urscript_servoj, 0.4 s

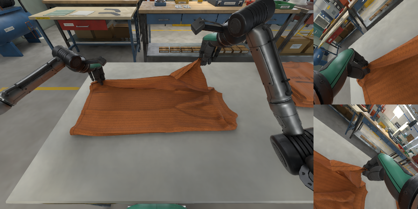R joints 61 27 -24 106 26 -95 29, 623 -181 182, 17 1 -98, 98 0 17, 0, tips 14 46 124, 22 56 127, 4 45 124, -13 47 122, -27 49 109. L joints 71 48 -54 83 48 -62 31, 682 280 43, 7 -1 -100, -100 0 -7, 0, tips 15 -37 124, 21 -52 126, 4 -50 127, -13 -47 122, -27 -49 110. Torso joints 178. Base. Head 0 36. Camera 178 0 421, 67 0 -74, 0 -100 0
servoj([1.0703, 0.4785, -0.4270, 1.8455, 0.4580, -1.6599, 0.5129]) # right
rq_move(255) # right
set_thumb([0.014, 0.046, 0.124]) # right
set_index([0.022, 0.056, 0.127]) # right
set_middle([0.004, 0.045, 0.124]) # right
set_ring([-0.013, 0.047, 0.122]) # right
set_little([-0.027, 0.049, 0.109]) # right
servoj([1.2314, 0.8345, -0.9397, 1.4537, 0.8465, -1.0839, 0.5379]) # left
rq_move(255) # left
set_thumb([0.015, -0.037, 0.124]) # left
set_index([0.021, -0.052, 0.126]) # left
set_middle([0.004, -0.050, 0.127]) # left
set_ring([-0.013, -0.047, 0.122]) # left
set_little([-0.027, -0.049, 0.110]) # left
set_torso([0.178])
set_base([0.000, 0.000, 0.0000])
set_head([0.0000, 0.6202])

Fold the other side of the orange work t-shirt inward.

servoj([1.2491, 0.3839, -0.4657, 1.5470, 0.4633, -1.6190, 0.4303]) # right
set_thumb([0.022, 0.087, 0.096]) # right
set_index([0.018, 0.025, 0.112]) # right
set_middle([0.006, 0.034, 0.117]) # right
servoj([1.2744, 0.7747, -0.9476, 1.3518, 0.8757, -1.1180, 0.4796]) # left
set_thumb([0.022, -0.082, 0.097]) # left
set_index([0.019, -0.027, 0.113]) # left
set_middle([0.005, -0.034, 0.117]) # left
set_head([-0.0017, 0.6201])
